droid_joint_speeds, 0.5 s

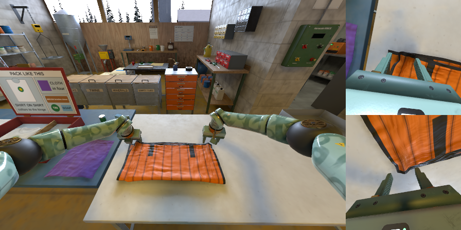R joints 92 25 -112 60 -109 70 -152, 632 -222 56, 18 -2 -98, 15 99 1, 60. L joints 82 34 -95 74 -136 68 32, 639 228 59, 40 0 -92, 0 -100 0, 60. Torso joints 329. Base. Head 0 35. Camera 158 0 582, 82 0 -57, 0 -100 0

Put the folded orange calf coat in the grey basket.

[0.10, 0.05, 0.04, 0.08, 0.04, 0.21, 0.48, 0.45, 0.12, 0.04, 0.00, 0.14, 0.01, 0.16, -0.01, 0.45, 0.000, 0.000, 0.000, 0.000, 0.00, 0.00]
